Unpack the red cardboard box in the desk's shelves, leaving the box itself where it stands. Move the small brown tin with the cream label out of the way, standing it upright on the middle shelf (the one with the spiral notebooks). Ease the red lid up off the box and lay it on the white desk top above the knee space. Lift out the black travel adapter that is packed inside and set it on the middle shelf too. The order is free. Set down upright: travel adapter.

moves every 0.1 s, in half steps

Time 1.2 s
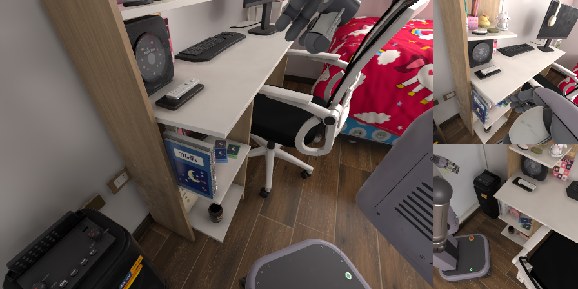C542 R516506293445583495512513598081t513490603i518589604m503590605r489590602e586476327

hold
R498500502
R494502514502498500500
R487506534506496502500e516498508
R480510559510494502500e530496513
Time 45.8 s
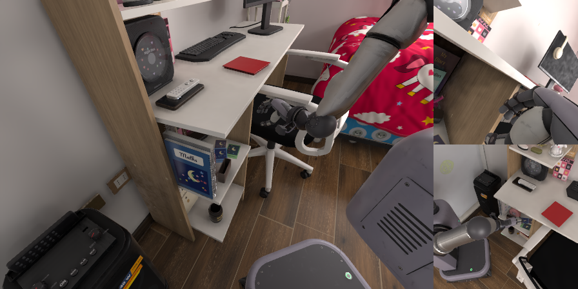C542 R535592388451576543487445582033t513517605i517562605m504562605r490562602e598509359

R500554500e498554502
R500562500e494560504
R500560500e496560504
R500558498e496558504
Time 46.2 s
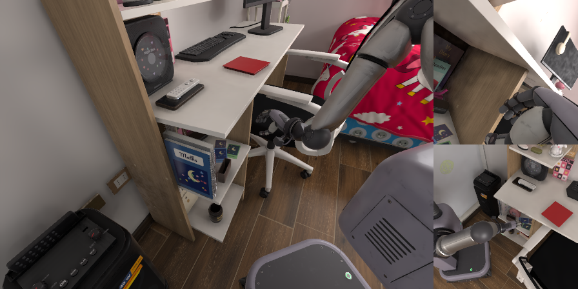C542 R535602388451576543487445582033t513517605i517562605m504562605r490562602e598518359

R500550498e500552500
R500552498e500554500
R498552500e500554500
R498552500e500552500
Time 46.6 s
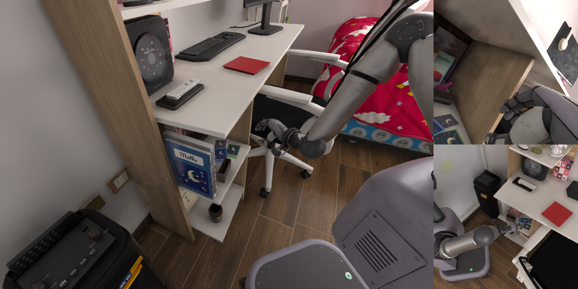C542 R535611388451576543487445582033t513517605i517562605m504562605r490562602e598528359

R498552500e500552500
R500550498e500552498
R500552498e500554500
R500550498e500552500
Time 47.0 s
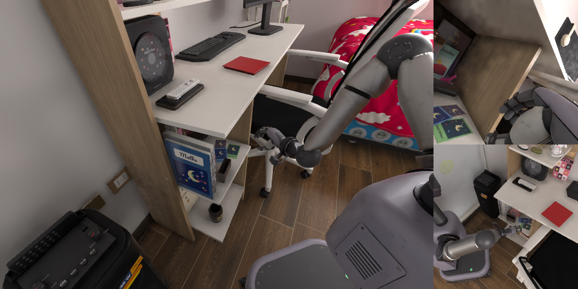C542 R535620388451576543487445582033t513517605i517562605m504562605r490562602e598536359

R500550500e500552500
R500550500e500550500
R500550500e500550500
R500550500e500550500
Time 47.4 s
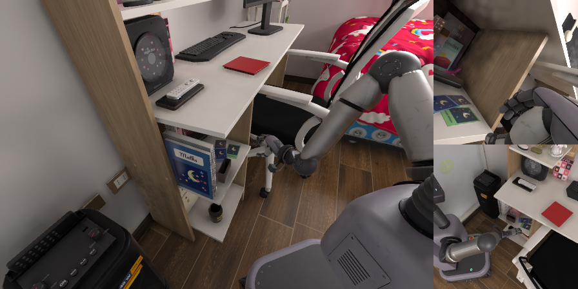C542 R536629388451576543487445582033t513517605i517562605m504562605r490562602e598545359

R498550500e500552500
R498550498e500552500
R498550498e500552500
R500550498e500550500
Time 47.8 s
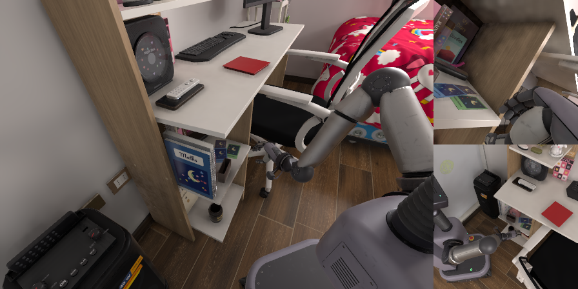C542 R535638388451576543487445582033t513517605i517562605m504562605r490562602e598554359

R500550500e500550500
R500548500e500550500
R500548500e500550500
R500548500e500548500
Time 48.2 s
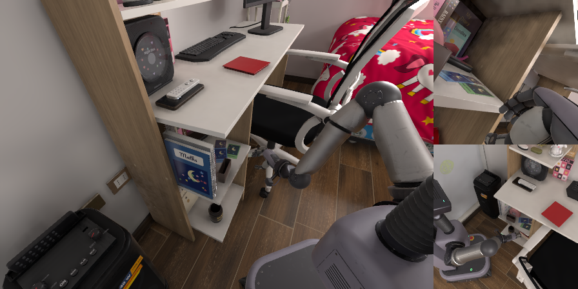C542 R535646388451576543487445582033t513517605i517562605m504562605r490562602e598562359

R500548500e500548500
R500546498e500548498
R500548498e500550500
R500548498e500550500
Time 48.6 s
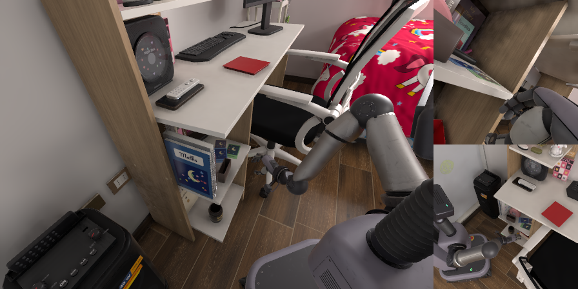C542 R535654388451576543487445582033t513517605i517562605m504562605r490562602e598570359

R500550500e500550500
R500550500e500550500
R500548500e500550500
R498546500e500548500
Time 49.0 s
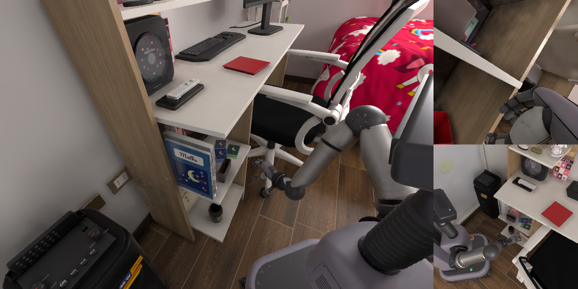C542 R536663388451576543487445582033t513517605i517562605m504562605r490562602e598579359

R498544500e502548498
R500550500e500552500
R500550500e502550498
R500552498e500552500
